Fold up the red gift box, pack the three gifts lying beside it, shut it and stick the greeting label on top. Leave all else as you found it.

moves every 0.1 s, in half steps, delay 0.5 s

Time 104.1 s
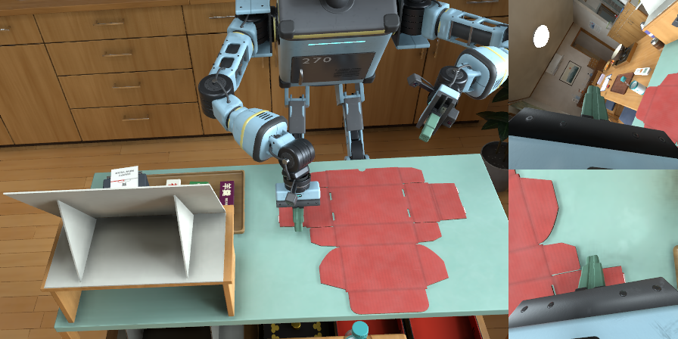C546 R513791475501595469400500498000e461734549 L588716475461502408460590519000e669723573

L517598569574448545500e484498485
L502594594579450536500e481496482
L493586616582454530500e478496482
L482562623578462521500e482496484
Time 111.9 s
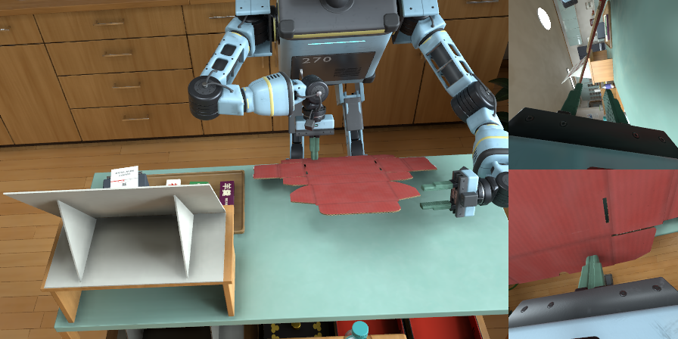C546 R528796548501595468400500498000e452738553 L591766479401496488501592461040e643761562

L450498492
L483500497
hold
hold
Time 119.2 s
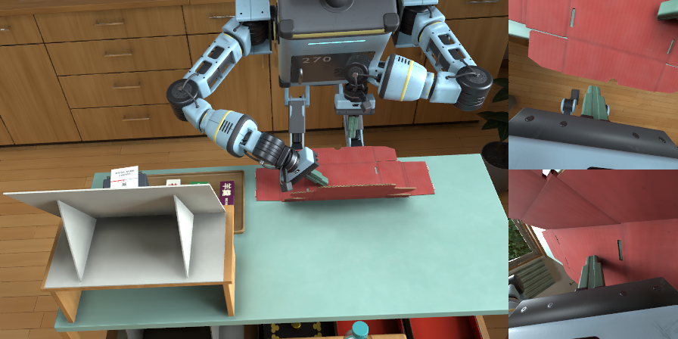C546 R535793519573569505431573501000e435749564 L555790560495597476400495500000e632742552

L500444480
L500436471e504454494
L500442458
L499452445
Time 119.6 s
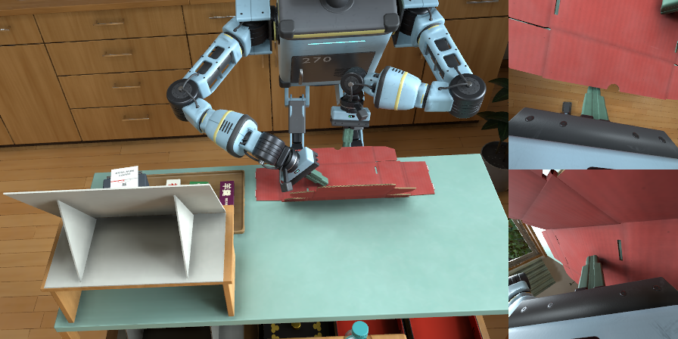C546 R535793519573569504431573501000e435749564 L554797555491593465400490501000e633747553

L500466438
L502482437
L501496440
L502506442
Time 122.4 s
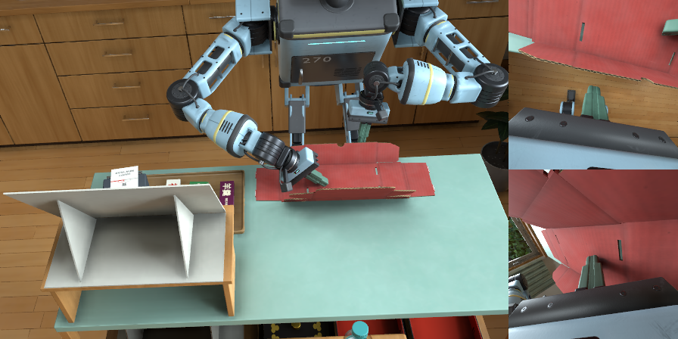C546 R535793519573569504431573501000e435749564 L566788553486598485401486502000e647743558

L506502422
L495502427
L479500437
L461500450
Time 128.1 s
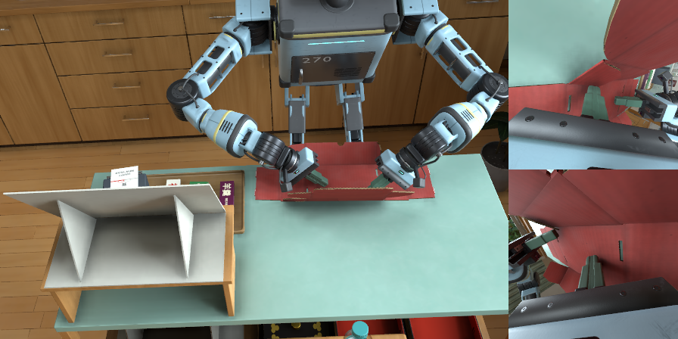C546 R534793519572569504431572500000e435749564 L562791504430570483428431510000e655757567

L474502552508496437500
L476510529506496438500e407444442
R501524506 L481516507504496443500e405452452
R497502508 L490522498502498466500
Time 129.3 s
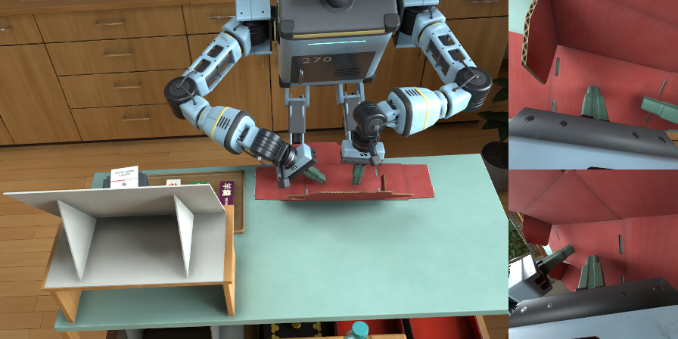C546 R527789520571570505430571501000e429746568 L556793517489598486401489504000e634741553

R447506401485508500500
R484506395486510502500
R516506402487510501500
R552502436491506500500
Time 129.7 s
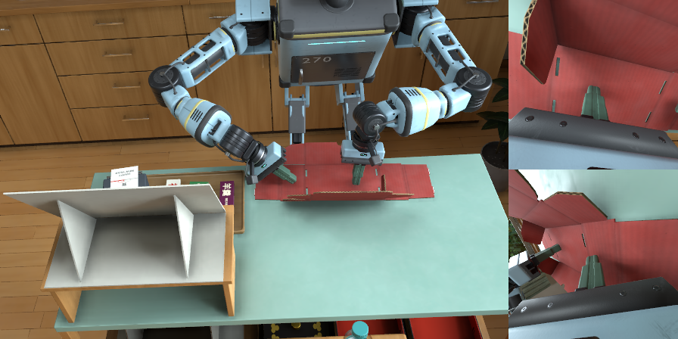C546 R507790517570571495429570498000e419745579 L556793517489598486401489504000e634741552

R573502477e535498466
R560502514
R529500537
R503502558498500501500
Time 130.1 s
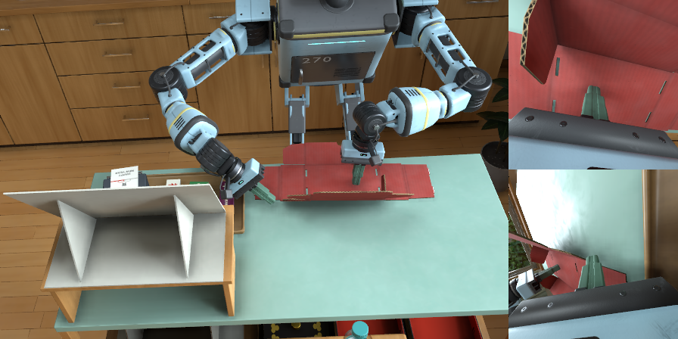C546 R498791496569570483428569495000e426746572 L556793517489598486401489504000e634741552

R496500568
R506490555
R521476536
R539474526
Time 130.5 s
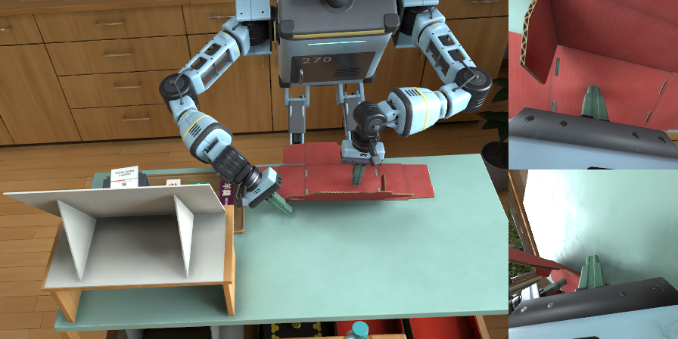C546 R509791492569570480428569494000e430746568 L556793517489598486401489504000e633741552

R551482520
R557496509e523494474
R560510496e531498468
R557522489
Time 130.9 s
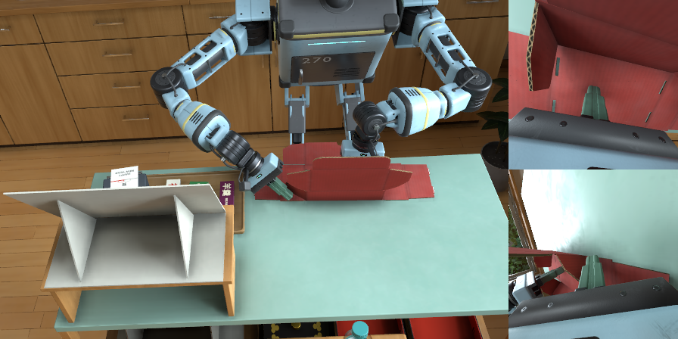C546 R510789506569570479428569494000e422744575 L556793517489598486401489504000e634741552

R550528485
R533524485
R515518484
R507512490
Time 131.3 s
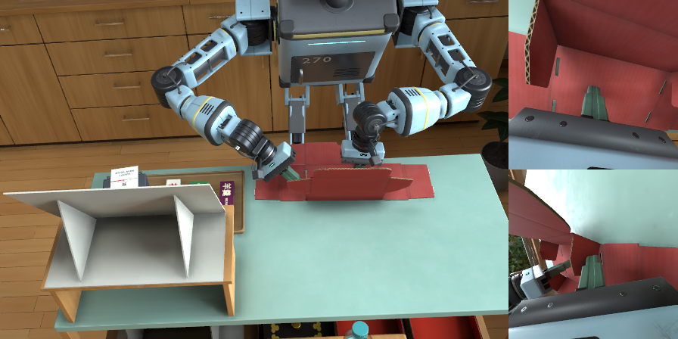C546 R521786510569570479428569494000e427743570 L556793517489598486401489504000e634741552

R502506495
hold
hold
R476500529507500510500
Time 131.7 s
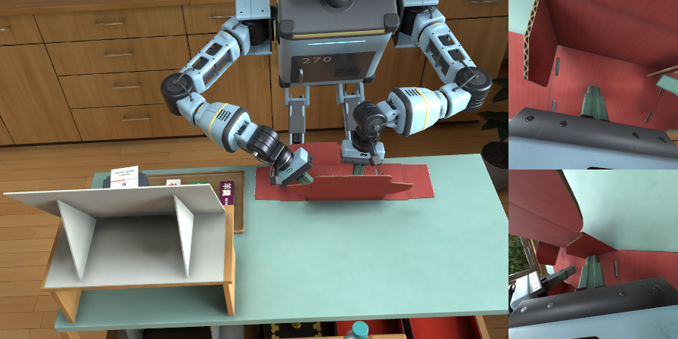C546 R530790507569570479428569494000e432746566 L556793517489598486401489504000e634741552

R447498562513498518500
R421496568514498520500
R405498562515496522500e444468550
R395498563515496522500e443464558
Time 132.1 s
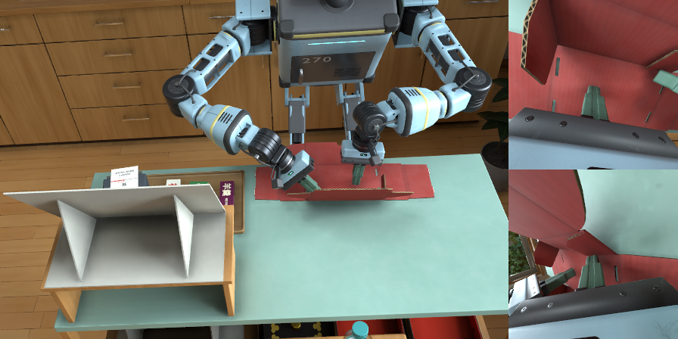C546 R530791507569570479428569493000e433746566 L556793517489598486401489504000e634741552

R399500572515496522500
R419504586515496522500
R449504599514496520500
R486506602510498513500
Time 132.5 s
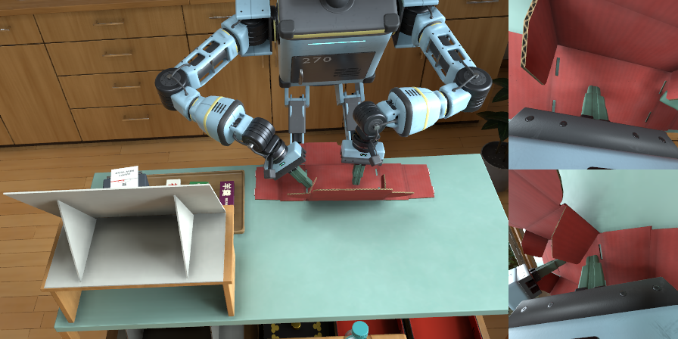C546 R520790517562577485422562497000e426742571 L556793517489598486401489504000e634741552

R518506595
R551504558
R571500515500500500500e534500445
R558500477e538498440
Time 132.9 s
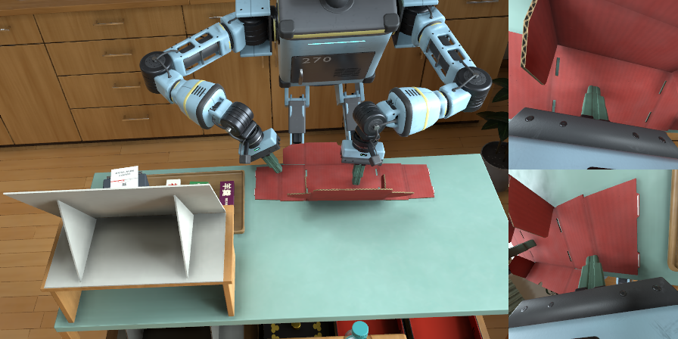C546 R500790533549587494413549501000e414736584 L556793517489598486401489504000e634741552

R524500453
R500500434
R493500424
R503500426
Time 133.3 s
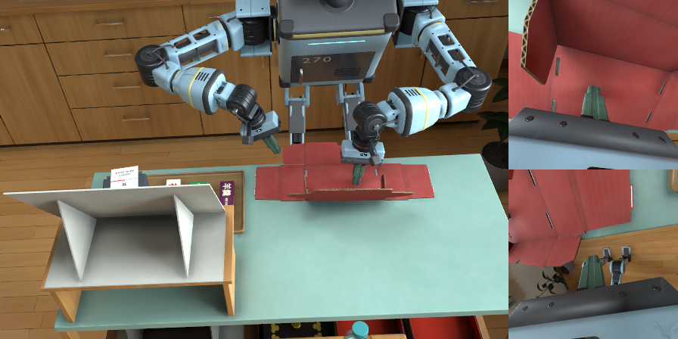C546 R505791553544590498410544502000e414736585 L556793517489598486401489504000e634741552

R519502436
R536502450
R549502464500500500500
R557500480e543498460
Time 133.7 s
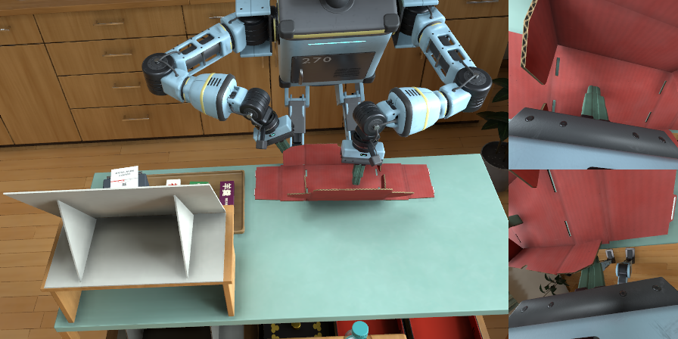C546 R510791544544590498410544502000e418736579 L556793517489598486401489504000e634741552

R558502497e539496466
R558502519
R552506535
R534506530
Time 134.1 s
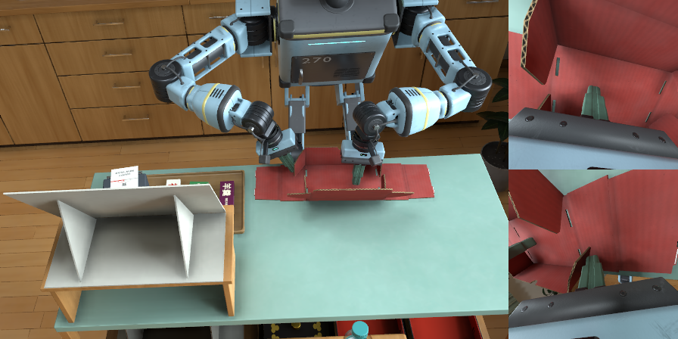C546 R515791530544590499410544502000e427738569 L556793517489598486401489504000e634741552

R517504517
R507502506
hold
hold
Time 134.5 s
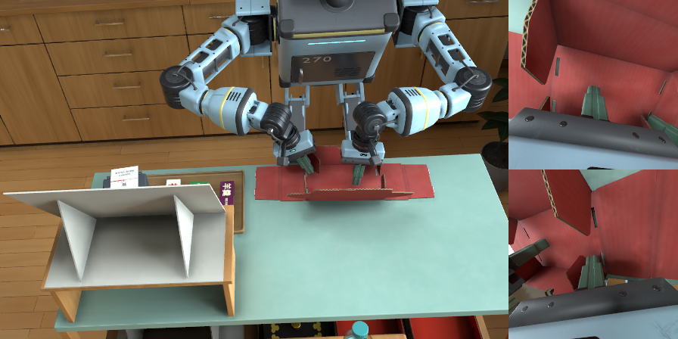C546 R527791532544590499410544502000e434738563 L556793517489598486401489504000e633741553

hold
hold
hold
R500502496
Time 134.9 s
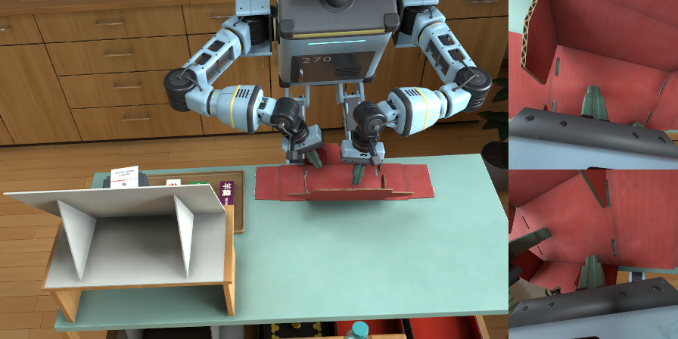C546 R531791535544590498410544502000e435738562 L556793517489598486401489504000e634741553

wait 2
R499502498
hold
R498496486
R494482463
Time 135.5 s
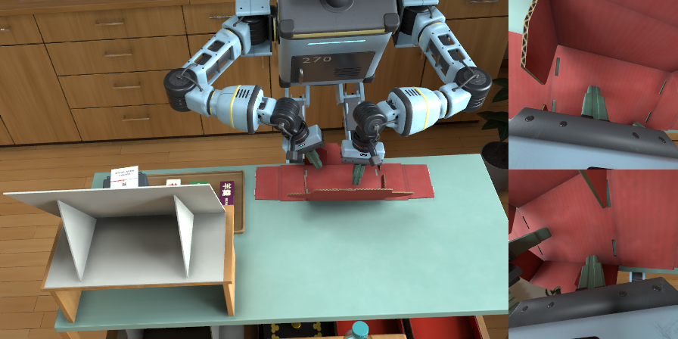C546 R531791535544590499410544502000e435738562 L556793517489598486401489504000e634741553

R491456453 L506500499502500499500
R491426462502500504500e510458489 L516454501
R485406474500498509500e507444492 L528410503503502501500
R470404483500496515500e508442494 L540392506504506500500
R450416483500494518500e497444504 L554400503508506498500
R429434485500494520500e489458510 L572416502510506498500
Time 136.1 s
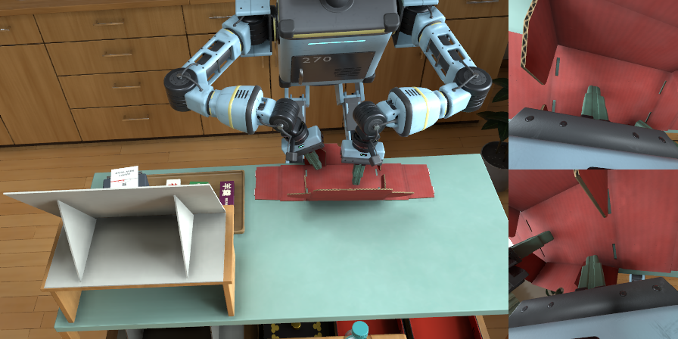C546 R530788530544590499410544502000e436736562 L556793517489598486401489504000e634740552

R413456488500494520540e476470520 L586430500508506498540e556466525
R404486492500494520540 L601456504508506498540e564476532
R404514494500496520540 L606484501508506498540e572492541
R411550498501496522540 L605528502510506498540
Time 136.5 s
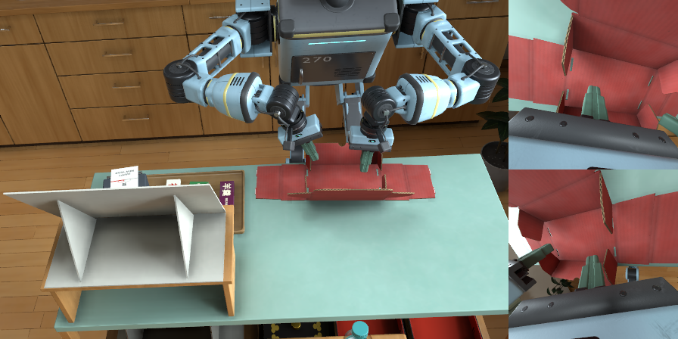C546 R524769524537593500407537500000e437724561 L563775518489599490401490506000e640730554

R427570499500494520534 L590558500508506498531
R444586502500496518500 L571584500506504499500
R461590503499498512500 L549594501504504500500
R477586502e489528510 L529592502502502499500
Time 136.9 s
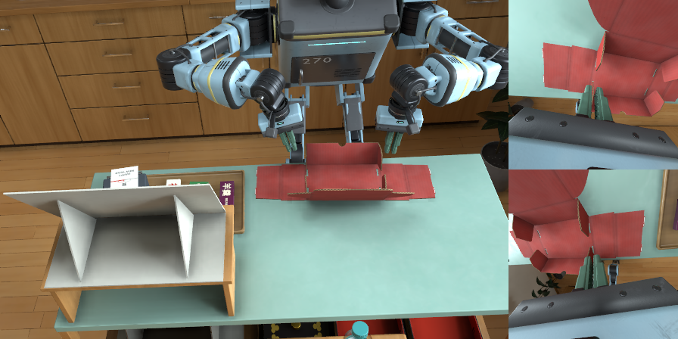C546 R506762522523597500403523496019e430720566 L583762518490599496401491509022e654726561

R487572501501500502500 L514578502
R494552501 L505558502e506518508
R498530501 L503534501
R500512500
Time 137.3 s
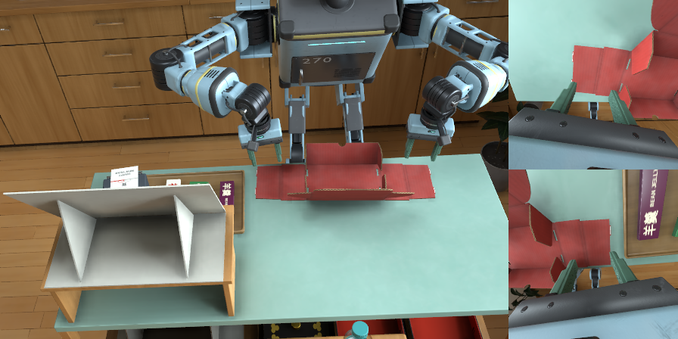C546 R491777522510599501401510493060e425727570 L601776518491600502401491513060e664734568

L500504500
hold
hold
hold
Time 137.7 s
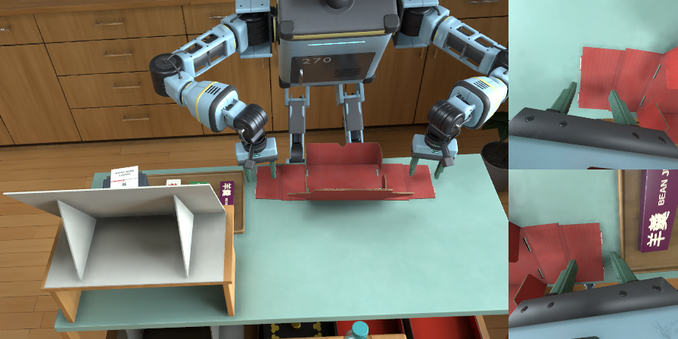C546 R489791523509600502401509492060e425731570 L604791519491600502401491513060e665739570

R501500502
R502498504 L499498503
hold
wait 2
R504508505 L502506499
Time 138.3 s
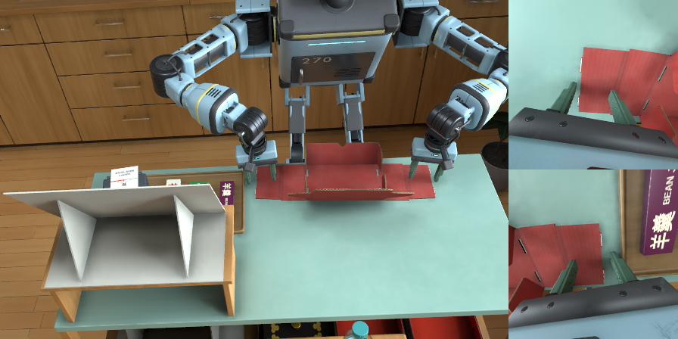C546 R489792523509600501401509492060e425731570 L604791519491600502401491513060e665739570

R511514510 L504510498
R511514508 L500510500
R508510503 L496508500
R512504501 L489504501
R515504500 L485502500
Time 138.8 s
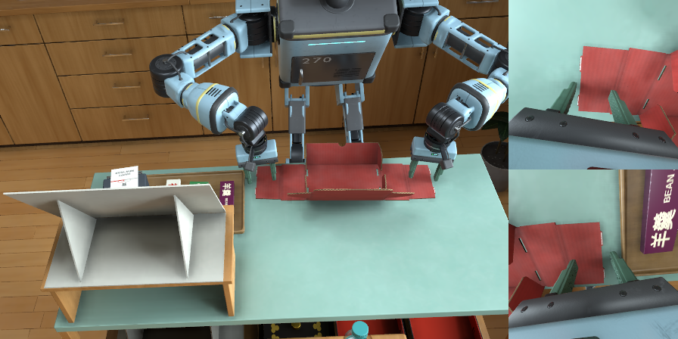C546 R489792523509600501401509492060e425731571 L604792519491600502401491513060e665739570

R513504499
hold
hold
R507502501 L496502500
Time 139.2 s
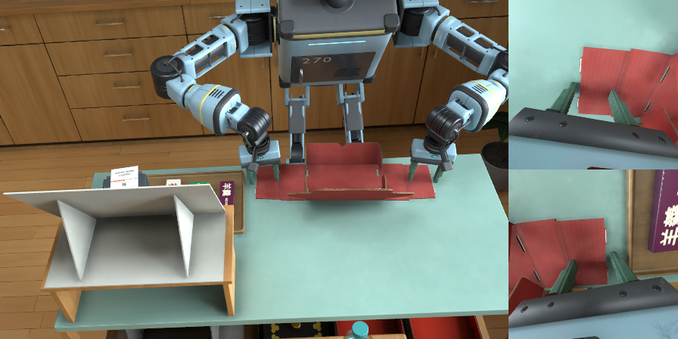C546 R491794525508600501401508492061e426732570 L603793519492600502401491513060e665740569

R509500500 L494502501
hold
hold
R506498499477500498500 L496500500477502502500
R506496499453500500500 L496498500455502503500
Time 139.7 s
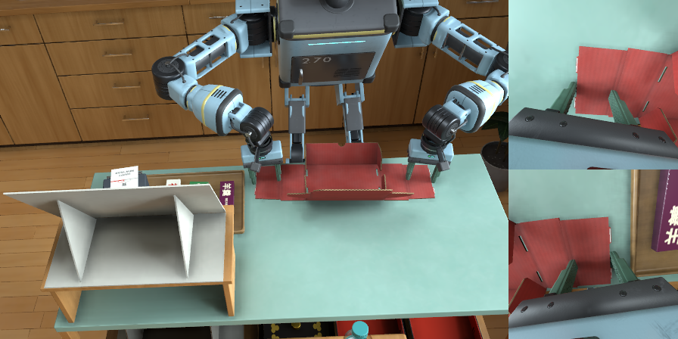C546 R492794525508600501401508493061e426732569 L602793519492600502401492513060e664740569

R506494499446498497500 L496496502447502505500
R506492499451500494500 L496494500451500509500
R505488497470510488500 L492490497472488515500
R508484494489520481500e484500518 L491484495491478519500
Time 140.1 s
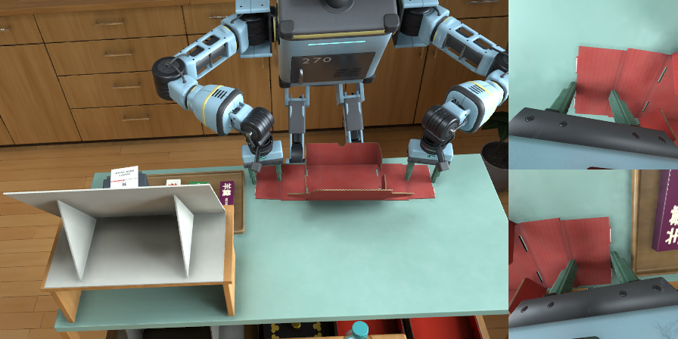C546 R492794525507600501401508493062e427732569 L602793519492600502401492513061e664740569

R510474493498514481500e492490511 L489474496500486518500
R513464499500502487500e493484508 L488462499500498513500
R516454501500498491500 L485452500500502509500e500478496
R521446501500498496500 L478448501
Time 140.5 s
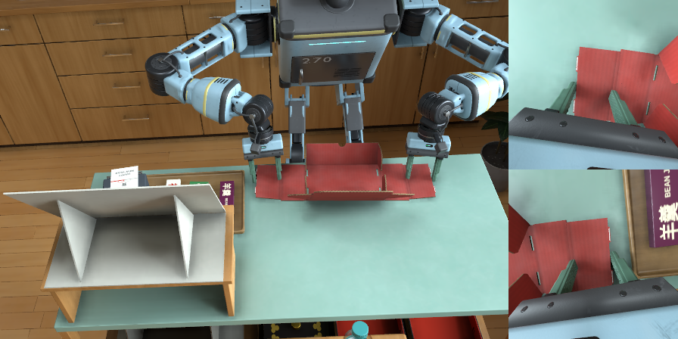C546 R493793525508593465400506492061e419733577 L602792519489593466401494514061e673742579

R527444501 L471444500501502502500
R533444500 L467444500
R541444498 L461444501
R548444499 L453446502
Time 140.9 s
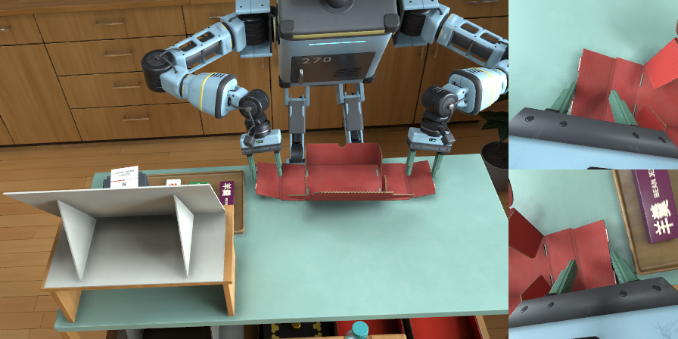C546 R494787524515591462401516501061e417731579 L601786518483591463401484506061e675740579

R555450499 L446450503
R558458497503500496500 L444456502503500501500
R559470499513498494500e545476464 L441470501511502504500e453478460
R559482499523496492500 L441484501521504508500
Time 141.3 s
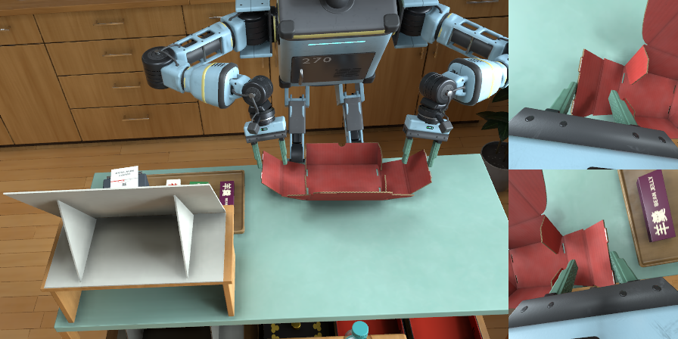C546 R499775524515591462401517500060e421726574 L595774518482592464402483506060e670735574

R564488499526496490500 L438488500528502509500
R564492499528498489500 L436490501528502509500
R561494498528498485500 L437492503528502513500
R554496497525496482500 L445496501526502517500
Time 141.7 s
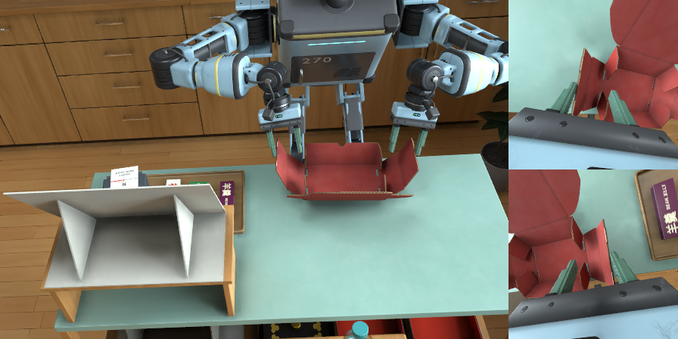C546 R511765523517592464402518500060e430721566 L584764519482592465402483506060e661730566

R532498498515498489500 L467498500516502510500
R513500499
R503500501
hold
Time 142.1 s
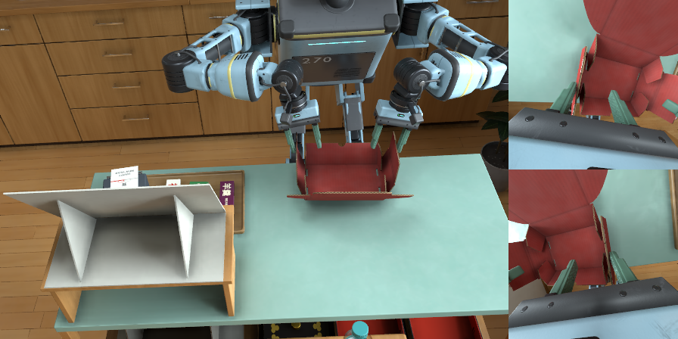C546 R524762523524596483403525503060e441721558 L570761519475596485403475504060e650730558

hold
hold
hold
R497502499
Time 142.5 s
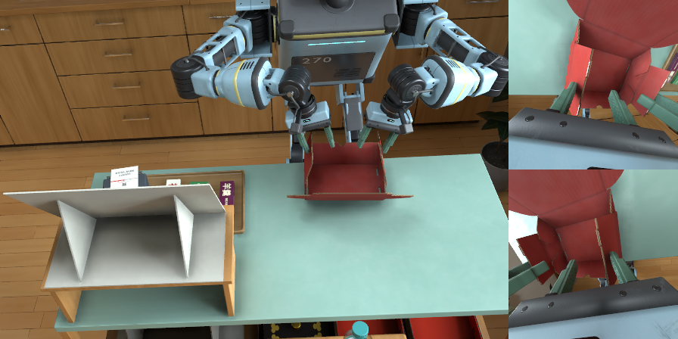C546 R530762522530595492405531504060e444722556 L565761519470595495405470502060e646731556

hold
hold
hold
R464504499502500499500e469498519 L537504498503500501500
R428510501504500498500 L573508497
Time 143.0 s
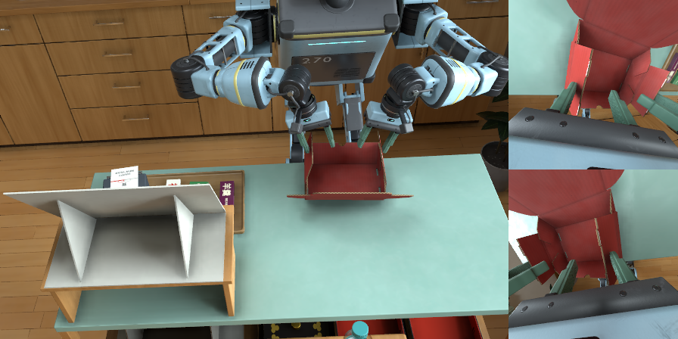C546 R530762522530595492405531504060e444722556 L565761519469595495405470502060e646731557

R409516503505498496500 L590514498504502505500
R407522504504496494500 L592522499506504508500
R409522503505494491500 L591524497506504508500
R413522503506494489492 L582520497506506508500
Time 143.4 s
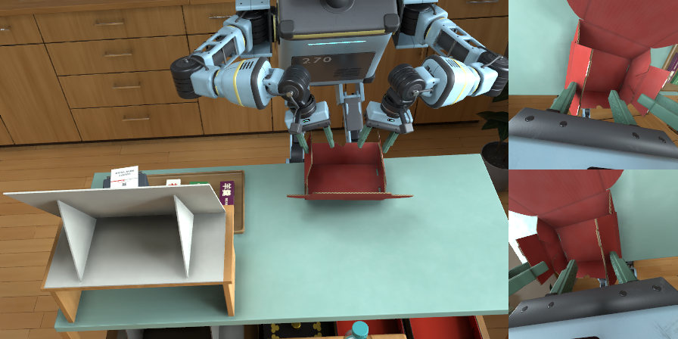C546 R529762522530595492405531504060e443723557 L566761519469595495405469502060e646731557

R422514503504498476500 L546494499502516504500
R433504503502500462500 L505466497496530495500e489474485
R430510502500498453500e441526583 L479458497490552487500
R426522502499498452500e451522580 L467466496484570485540
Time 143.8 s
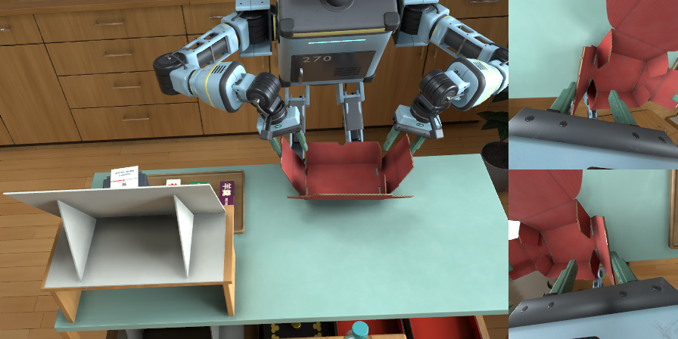C546 R507766523535593496407535503060e426727569 L587765519465594499406465502060e662735567

R436534501498500457500 L458482495482580486540
R456550501497500466500 L455502494483580483540
R483560501500500480500 L455516493483580483527
R506560499 L457524494483580483500
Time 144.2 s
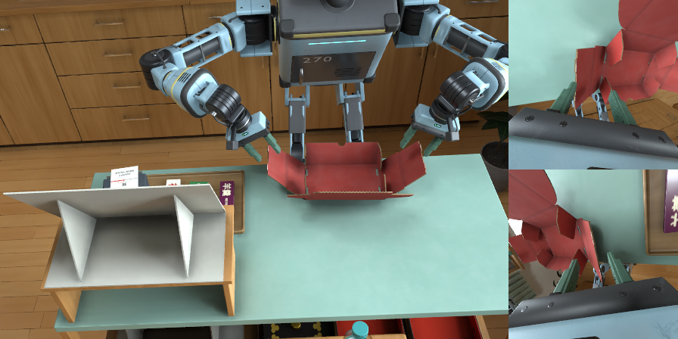C546 R491769524558581499419558503052e413733585 L592761518468594505409467525060e662732566

R511540499500500500500 L465534496482582484500
R504514500 L471540496482580486500e466500485
L479544499485570487500
L486542498488556488500
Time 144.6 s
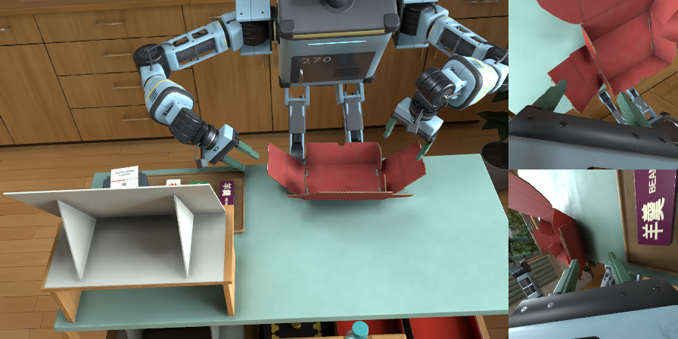C546 R481777524576565497435576502052e409737595 L583759517481598508432481571101e652730560

L496528500493532494500
L498510501497512499500
hold
hold
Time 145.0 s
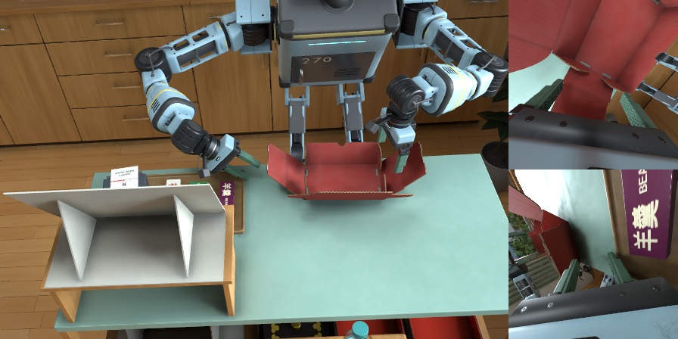C546 R483783524577564497436577502052e409740595 L576768516497600501489499599106e641730554

R536496496 L498512501
R565492492 L497522504
R550494494 L498520505498500501500
R517498499 L500512504496500500485
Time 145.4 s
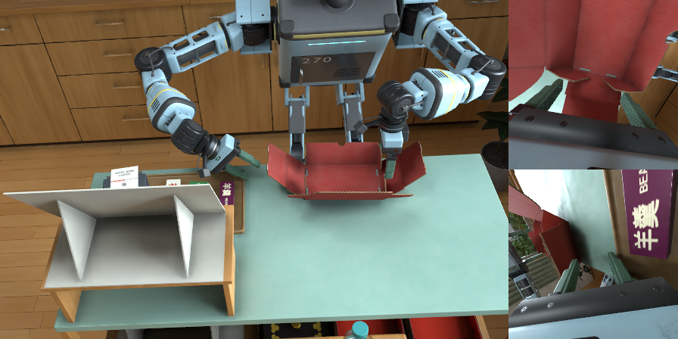C546 R483783524577564497436577502052e409740595 L575772516500600498504502600106e640732554

L500512504
L500514504497500499468
L500518504496500500500
R502498499 L501520506496500500475
